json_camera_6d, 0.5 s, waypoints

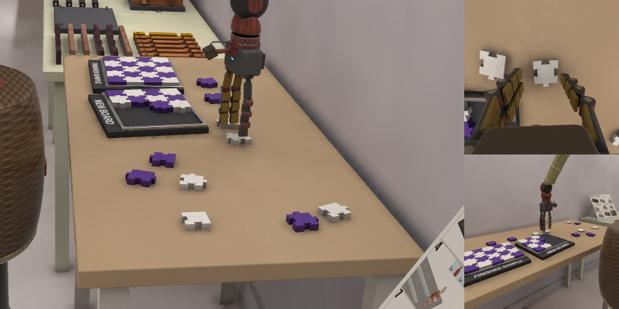R 9 -74 1751, -10 92 39, 41 40 -82, 66. Base. Camera 659, 9 -92 -39
{"arm": {"position": [0.009, -0.074, 1.751], "rotation": [0.909, -0.078, 0.410, 0.406, 0.396, -0.824], "gripper": 0.066}, "base": [0.000, 0.000, 0.000]}

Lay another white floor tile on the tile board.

{"arm": {"position": [0.016, -0.067, 1.749], "rotation": [0.909, -0.085, 0.408, 0.407, 0.389, -0.826], "gripper": 0.066}, "base": [0.000, 0.000, 0.000]}
